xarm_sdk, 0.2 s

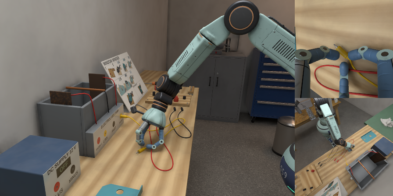R 572 -55 18, 35 44 -83, -51 -65 -56, 19, tips 0 -18 132, 15 9 132, -15 9 133. Camera 516 731 470, 5 -95 -31, -100 -6 1
arm.set_servo_cartesian([572.3, -54.8, 17.9, -145.7, -0.2, -38.6])
arm.set_gripper_position(114)
arm.move_thumb(0.0, -17.6, 132.4)
arm.move_index(14.9, 8.9, 132.3)
arm.move_middle(-15.1, 9.2, 132.6)

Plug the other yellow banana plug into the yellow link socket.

arm.set_servo_cartesian([573.8, -54.2, 6.0, -145.6, -0.3, -38.6])
arm.move_thumb(0.0, -17.4, 132.3)
arm.move_index(15.8, 9.3, 132.1)
arm.move_middle(-14.9, 9.2, 132.7)
